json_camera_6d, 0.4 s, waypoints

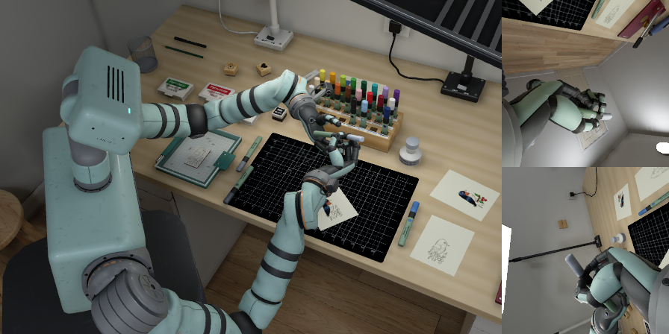R 201 -75 1195, 11 -99 8, 76 13 64, 5, tips 15 26 90, 15 48 91, 6 38 53. L 186 -74 1223, 46 11 -88, -2 -99 -13, 26, tips 12 -20 105, 18 -58 105, 3 -60 105. Camera 1195, -10 -65 -75
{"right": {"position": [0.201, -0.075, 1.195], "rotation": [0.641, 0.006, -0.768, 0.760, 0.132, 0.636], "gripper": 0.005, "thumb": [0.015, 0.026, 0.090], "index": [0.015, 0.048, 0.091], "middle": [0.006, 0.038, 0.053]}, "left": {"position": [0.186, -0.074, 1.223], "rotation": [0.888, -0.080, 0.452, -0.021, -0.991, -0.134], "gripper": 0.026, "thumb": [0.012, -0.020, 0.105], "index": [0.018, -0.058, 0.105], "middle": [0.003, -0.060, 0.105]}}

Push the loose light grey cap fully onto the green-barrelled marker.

{"right": {"position": [0.201, -0.075, 1.195], "rotation": [0.641, 0.006, -0.768, 0.760, 0.132, 0.636], "gripper": 0.000, "thumb": [0.016, 0.034, 0.087], "index": [0.017, 0.039, 0.087], "middle": [0.006, 0.038, 0.053]}, "left": {"position": [0.188, -0.073, 1.226], "rotation": [0.888, -0.080, 0.452, -0.021, -0.991, -0.134], "gripper": 0.025, "thumb": [0.012, -0.021, 0.105], "index": [0.018, -0.058, 0.105], "middle": [0.003, -0.059, 0.105]}}
